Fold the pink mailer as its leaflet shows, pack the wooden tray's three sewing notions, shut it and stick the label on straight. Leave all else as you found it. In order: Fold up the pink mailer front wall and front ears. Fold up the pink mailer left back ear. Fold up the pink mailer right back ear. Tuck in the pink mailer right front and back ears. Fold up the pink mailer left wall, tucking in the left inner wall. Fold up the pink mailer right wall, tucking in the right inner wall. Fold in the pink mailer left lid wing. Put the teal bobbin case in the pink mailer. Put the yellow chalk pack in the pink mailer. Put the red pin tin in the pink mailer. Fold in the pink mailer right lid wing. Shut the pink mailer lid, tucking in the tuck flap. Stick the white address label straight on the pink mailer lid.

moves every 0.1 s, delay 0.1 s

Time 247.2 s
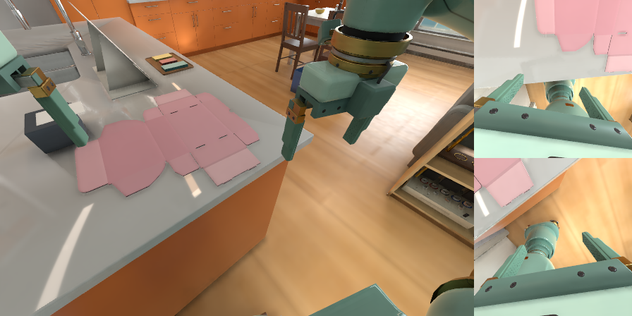C547 R532558306501600499595500532110e600525310 L430548294500600499595500532110e381506243

hold
R500497499 L500497499
R500492499e501491497 L500492498e503487495
R501485498e502482494 L501485498e505477492
R501478498501500500500e503475492 L502477498501500500500e507471491
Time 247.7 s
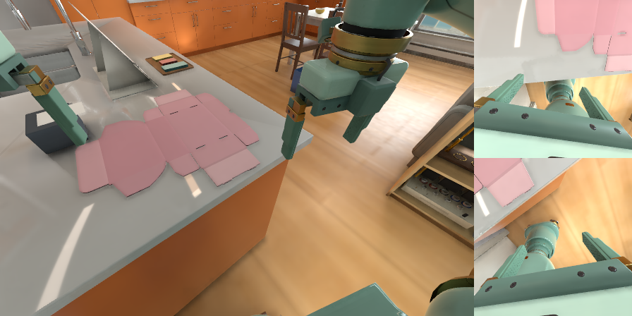C547 R531557307501600499595500532110e600526310 L430548294500600499595500532110e381506243

R501474498e501473492 L501473498e508470491
R500474499e501475493 L500474499e507472492
R500478500e501477493 L500478500e505476494
R500479500e501478494 L500480500e505477496
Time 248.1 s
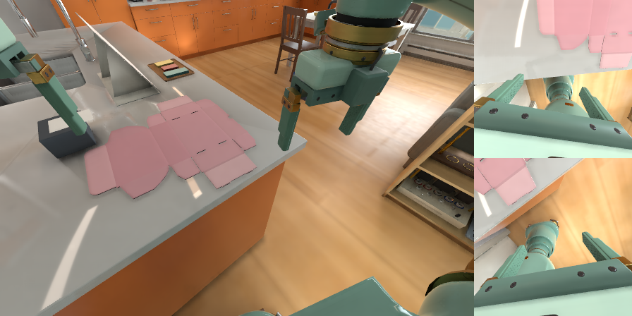C547 R530556310501600500595499532110e599524311 L429546298500600500595500532110e383503243

R500479499e501477494 L500479499e505477496
R500479499e501477494 L500478499e505477496
R500479500e501478494 L500479500e505477496
R500481500e501479495 L500482500e504479497
